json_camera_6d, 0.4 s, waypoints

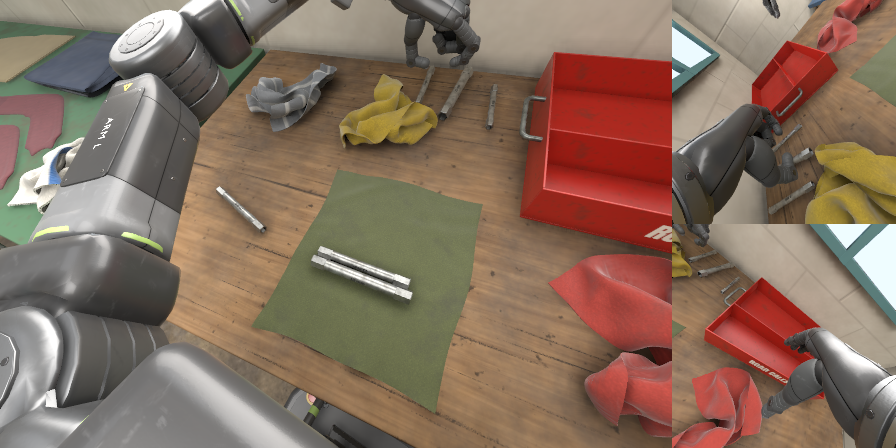R 385 -26 181, 12 51 85, 39 -81 43, 96, tips 15 -12 123, 21 106 124, 4 106 125, -13 107 122, -28 104 102. L 175 -262 467, 35 46 82, -84 -24 49, 18, tips 17 -24 106, 17 -70 107, 6 -43 74, -10 -40 66, -21 -39 60. Base. Head 30 47. Camera 1191, -12 -51 -85
{"right": {"position": [0.385, -0.026, 0.181], "rotation": [-0.911, -0.284, 0.299, 0.394, -0.814, 0.427], "gripper": 0.096, "thumb": [0.015, -0.012, 0.123], "index": [0.021, 0.106, 0.124], "middle": [0.004, 0.106, 0.125], "ring": [-0.013, 0.107, 0.122], "little": [-0.028, 0.104, 0.102]}, "left": {"position": [0.175, -0.262, 0.467], "rotation": [-0.419, 0.857, -0.300, -0.840, -0.240, 0.487], "gripper": 0.018, "thumb": [0.017, -0.024, 0.106], "index": [0.017, -0.070, 0.107], "middle": [0.006, -0.043, 0.074], "ring": [-0.010, -0.040, 0.066], "little": [-0.021, -0.039, 0.060]}, "base": [0.000, 0.000, 0.000], "head": [0.523, 0.820]}

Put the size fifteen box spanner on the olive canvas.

{"right": {"position": [0.385, -0.027, 0.181], "rotation": [-0.911, -0.284, 0.299, 0.394, -0.814, 0.427], "gripper": 0.096, "thumb": [0.015, -0.012, 0.123], "index": [0.021, 0.106, 0.124], "middle": [0.004, 0.106, 0.125], "ring": [-0.013, 0.107, 0.122], "little": [-0.028, 0.104, 0.102]}, "left": {"position": [0.185, -0.299, 0.451], "rotation": [-0.450, 0.878, -0.162, -0.859, -0.376, 0.348], "gripper": 0.018, "thumb": [0.017, -0.024, 0.106], "index": [0.017, -0.070, 0.107], "middle": [0.006, -0.044, 0.074], "ring": [-0.010, -0.040, 0.066], "little": [-0.021, -0.039, 0.059]}, "base": [0.000, 0.000, 0.000], "head": [0.523, 0.820]}
